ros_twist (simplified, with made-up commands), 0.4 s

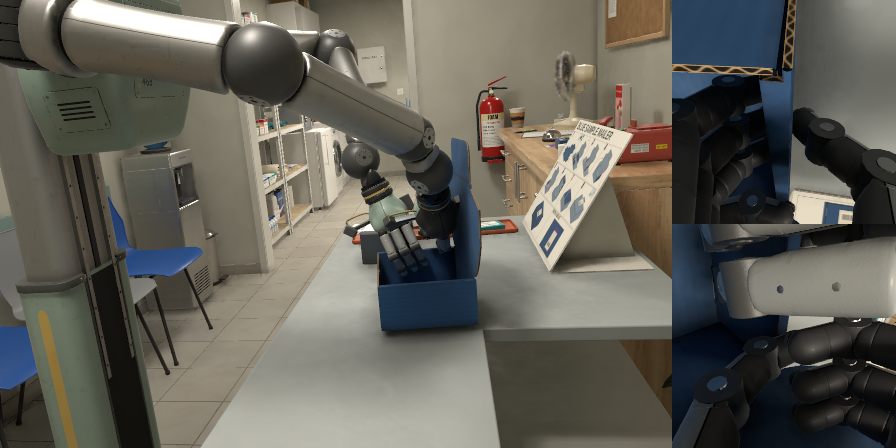R 606 111 85, 5 69 -73, -26 71 65, 0, tips 0 5 143, 23 11 108, 0 11 108, -23 11 108. L 549 111 47, 38 -8 -92, -1 100 -9, 5, tips 0 12 144, 23 -12 144, 0 -11 146, -23 -9 146. Base. Camera 604 -986 393, -18 96 -22, 98 16 -10

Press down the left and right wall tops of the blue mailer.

right_twist: {linear: {x: 0.000, y: 0.001, z: 0.011}, angular: {x: 0.00, y: 0.00, z: 0.00}}
right_gripper: {position: 0.026}
right_thumb: {thumb_x: 0.000, thumb_y: -0.007, thumb_z: 0.000}
right_index: {index_x: 0.000, index_y: 0.000, index_z: 0.000}
right_middle: {middle_x: 0.000, middle_y: 0.000, middle_z: 0.000}
right_ring: {ring_x: 0.000, ring_y: 0.000, ring_z: 0.000}
left_twist: {linear: {x: 0.000, y: 0.000, z: 0.000}, angular: {x: 0.00, y: 0.00, z: 0.00}}
left_gripper: {position: 0.000}
left_thumb: {thumb_x: 0.000, thumb_y: 0.000, thumb_z: 0.000}
left_index: {index_x: 0.000, index_y: 0.000, index_z: 0.000}
left_middle: {middle_x: 0.000, middle_y: 0.000, middle_z: 0.000}
left_ring: {ring_x: 0.000, ring_y: 0.003, ring_z: -0.003}
cmd_vel: {linear: {x: 0.000, y: 0.000}, angular: {z: 0.000}}
